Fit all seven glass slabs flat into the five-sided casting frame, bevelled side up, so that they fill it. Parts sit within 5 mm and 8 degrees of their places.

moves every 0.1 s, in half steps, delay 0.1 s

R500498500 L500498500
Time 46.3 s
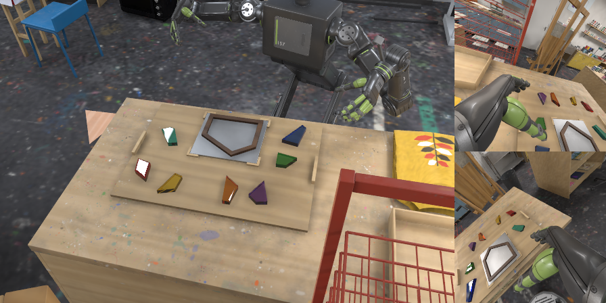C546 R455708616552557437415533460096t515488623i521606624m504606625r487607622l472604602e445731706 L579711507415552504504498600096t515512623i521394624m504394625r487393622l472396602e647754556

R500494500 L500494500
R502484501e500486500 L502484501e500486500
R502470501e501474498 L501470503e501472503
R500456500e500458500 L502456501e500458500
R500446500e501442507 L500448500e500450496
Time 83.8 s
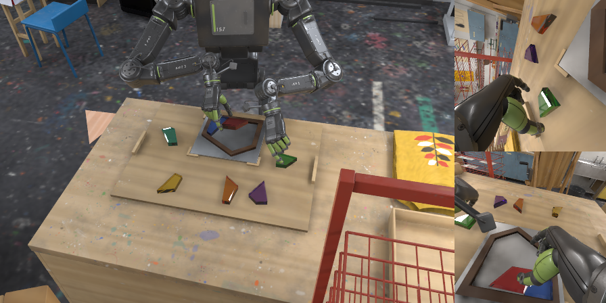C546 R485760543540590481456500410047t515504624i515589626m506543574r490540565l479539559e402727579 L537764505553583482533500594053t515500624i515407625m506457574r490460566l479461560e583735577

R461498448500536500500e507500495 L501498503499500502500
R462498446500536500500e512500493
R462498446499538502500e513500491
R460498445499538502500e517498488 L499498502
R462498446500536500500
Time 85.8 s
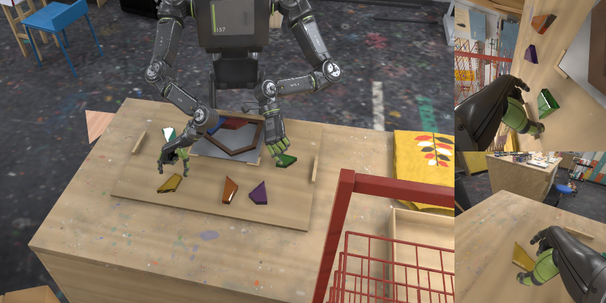C546 R442762482490589456403501523047t515504624i515589626m506543574r490540566l478539560e432719563 L536764504552583481533501594053t515500624i515407625m506457574r490460566l479461560e583735577

R490508493499506502500
hold
hold
hold
L499512502t500495500i500506500
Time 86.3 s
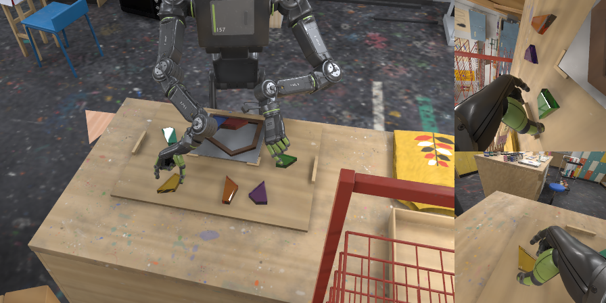C546 R439764479487589456404500529047t515504624i515589626m506543574r490540566l478539560e437717561 L536764504552583481533501594053t515500624i515407625m506457574r490460566l479461560e583735577

L500524500
L501528503i500506500
L501526503t500496500i500506500
L499518502t500496500i500506500
L499510502500500500500t500496500i500506500
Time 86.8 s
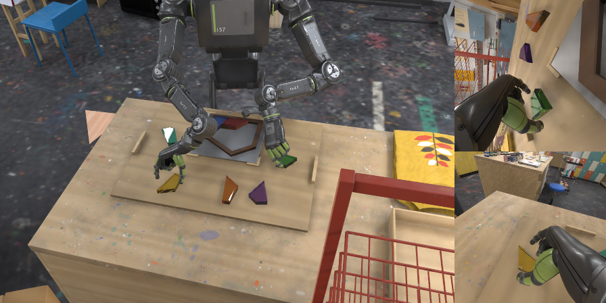C546 R439764479487589456404500529047t515504624i515589626m506543574r490540566l478539560e437717561 L537770504552583482533500595044t515495624i515414625m506457574r490460566l479461560e583737579

L499504502t500496500i500506500
Lt500496500i500505500
Lt500496500i500505500
Lt500496500i500499500
Lt500496500
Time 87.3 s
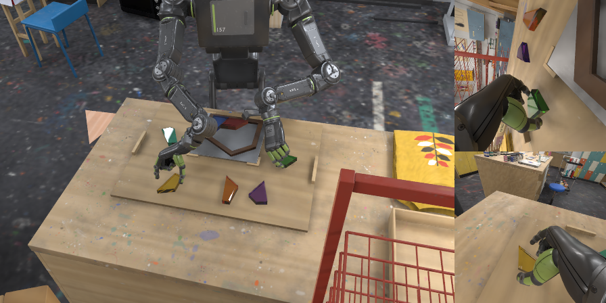C546 R439764479487589456404500529047t515504624i515589626m506543574r490540566l478539560e437717561 L537772504552583482533500595034t515488624i515422625m506457574r490460566l479461560e582738579

Lt500501500i500501500
Lt501495500i501508500m500500499r500500499l500500499
Lt501488498i501515498m500500497r500500497l500500497
Lt501482498i502518497l501500497
Lm500500497r500500497
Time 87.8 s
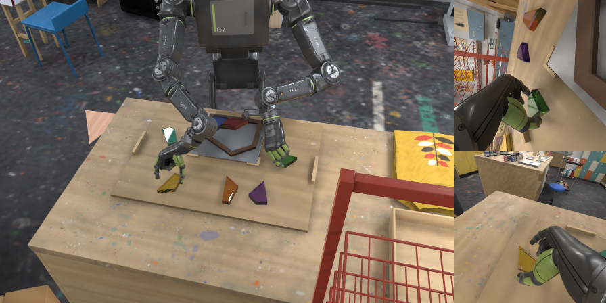C546 R439764479487589456404500529047t515504624i515589626m506543574r490540566l478539560e437717561 L537772504552583482533500595031t515486624i515424625m506457573r490460565l478461559e582738579

Lt501481497i502518496m500500497r500500497l501499497
Lm500500497
Lm500500497r500500497
L498494504m500500497r500500497l500500498
L498488504
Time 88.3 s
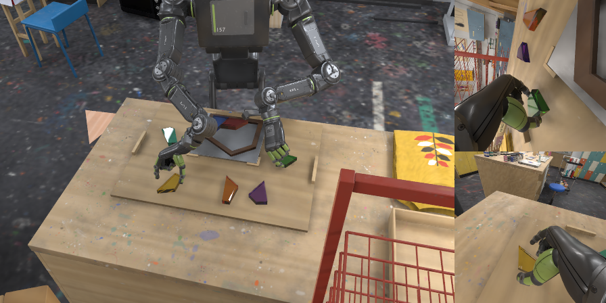C546 R439764479487589456404500529047t515504624i515589626m506543574r490540566l478539560e437717561 L537772504552583482533500595029t515485624i515425625m506456568r490460561l479460555e582738579

L499472502500504500500t501482497m500500497r500499497l500500498e507484490
L498458504500510500500
L496458507500522500500
L496470513500532500500m500499498r499499499l500499499
L495478515500538500500
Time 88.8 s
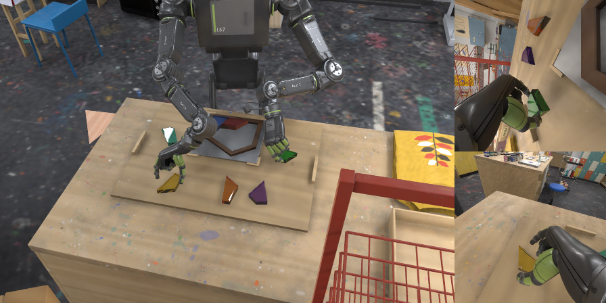C546 R439764479487589456404500529047t515504624i515589626m506543574r490540566l478539560e437717561 L536765505550583478540500591030t515485624i515425625m506456565r490459557l479460552e586735579

L493484519500538500500
L490486520500538500500m500499499r500499499l500499499
L489488522500536500500
L489490522500536500500
L489492523500538500500
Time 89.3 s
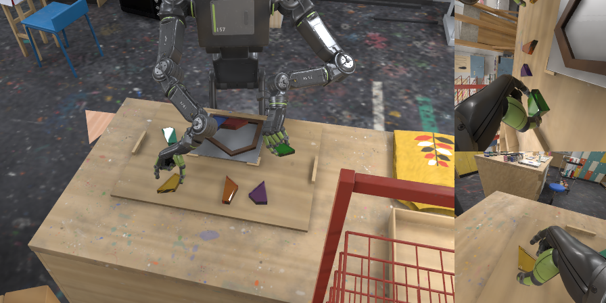C546 R439764479486589456404500529047t515504624i515589626m506543574r490540566l478539560e437717561 L534761509540583462569500572030t515485624i515425625m506455563r490458556l478458551e596731583

L489492523500538500500
L489492522500536500500
L489494522500538500500
L489494522500538500500
L489494522500538500500
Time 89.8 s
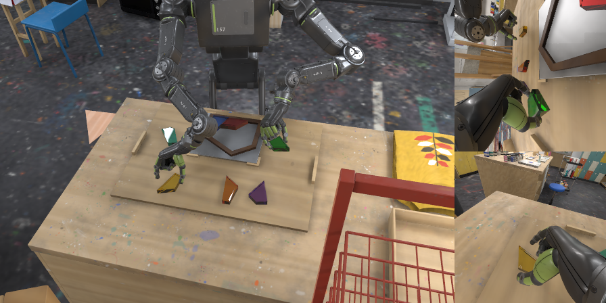C546 R439764479486589456404500529047t515504624i515589626m506543574r490540566l478539560e437717561 L531760514525583450590500544030t515485624i515425625m506455562r490457556l478458551e605725587

L489496522500536500500
L489498522502536501500
L489496522502538501500
L490496520500538500500
L490496520500538500500
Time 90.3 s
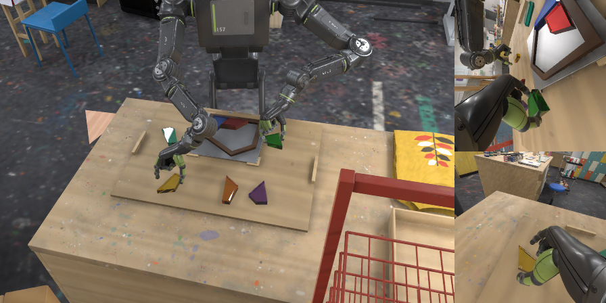C546 R439764479486589456404500529047t515504624i515589626m506543574r490540566l478539560e437717561 L528760518508583445599500515030t515485624i515425625m506455562r490457556l478458551e611718590

L489498522501538498500
L488496521500538500500
L489498522500536500500
L490496520500538500500e496492489
L489496519500538500500
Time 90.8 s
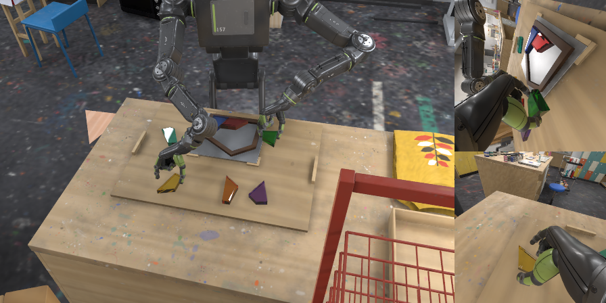C546 R439764479486589456404500529047t515504624i515589626m506543574r490540566l478539560e437717561 L525760524487583446597500477030t515485624i515425625m506455562r490457556l478458551e612715589

L488496521500538500500
L488498521500538500500
L489498519500538500500
L487496518500538500500
L486496520500538500500
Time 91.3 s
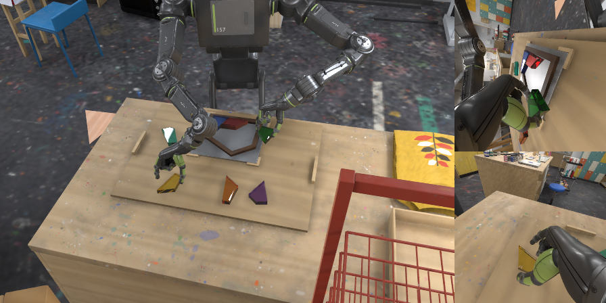C546 R439764479486589456404500529047t515504624i515589626m506543574r490540566l478539560e437717561 L522760529469583454583501445030t515485624i515425625m506455562r490457556l478458551e610715586

L489498519498538499500
L489498519498536499500
L489496519500536500500
L487496518501538498500
L488498516501538498500e470498470
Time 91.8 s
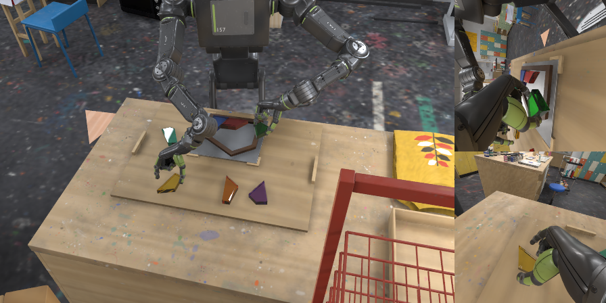C546 R439764479486589456404500529047t515504624i515589626m506543574r490540566l478539560e437717561 L518760534454582466560500420030t515485624i515425625m506455562r490457556l478458551e605717581

L488498516500536500500e472496471
L489498519500536500500t500482497
L489498519500538500500
L487498518500538500500
L487500518501536498500
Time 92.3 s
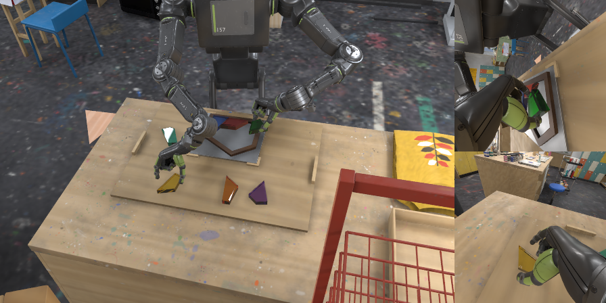C546 R439764479486589456404500529047t515504624i515589626m506543574r490540566l478539560e437717561 L515760539445582484528500404030t515485624i515425625m506455562r490457556l478458551e597717575

L487500518501536498500
L485498517500536500500
L485498517498538499500
L488500516498538499500
L488502516500536500500e460494476
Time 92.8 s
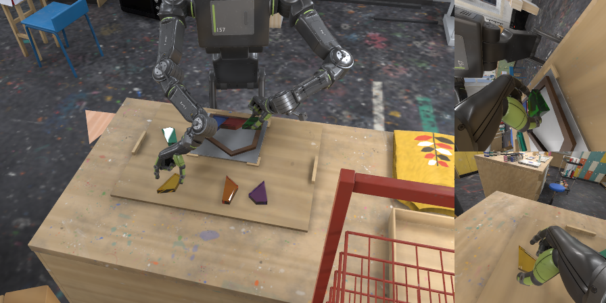C546 R439764479486589456404500529047t515504624i515589626m506543574r490540566l478539560e437717561 L512760544443582503494500400030t515485624i515425625m506455562r490457556l478458551e588718568

L488504516500534500500e460492476
L489504514501528498500
L492504512501520498500
L494502508500512500500
L498498504
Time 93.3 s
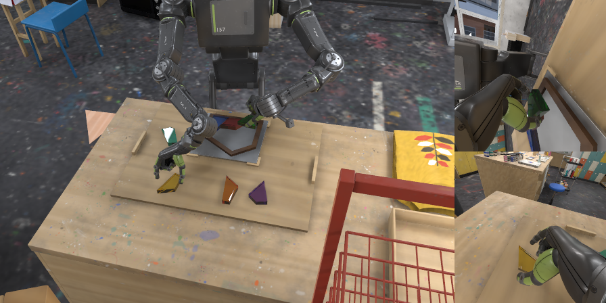C546 R439764479487589456404500529047t515504624i515589626m506543574r490540566l478539560e437717561 L509762548447583519466501406030t515485624i515425625m506455562r490457556l478458551e579717564

hold
hold
L499500506498498499500
L498504508497496496500
L499510506
